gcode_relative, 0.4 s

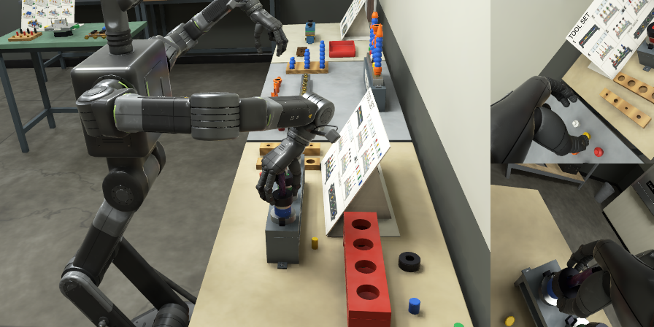R 421 -204 168, -1 -1 -100, -82 -57 1, 51, tips 15 14 125, 24 79 125, 6 80 125, -10 41 66, -21 39 59. L 333 449 342, 0 0 -100, -94 34 0, 57, tips 15 -11 124, 24 -83 126, 6 -83 125, -10 -40 66, -22 -40 59. Base. Camera 531 -1297 832, -16 87 -46, 99 14 -7

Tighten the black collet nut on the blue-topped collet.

T1 G91 G1 X0.8 Y0.8 Z-0.8 A0.0 B0.1 C-3.2 S30.2
T1 M100 (thumb) 0.0 5.5 0.0
T1 M100 (index) 0.0 -4.8 1.0
T1 M100 (middle) 0.0 -5.0 0.0
T2 G91 G1 X0.1 Y0.4 Z-0.2 A0.0 B0.0 C0.0 S56.9
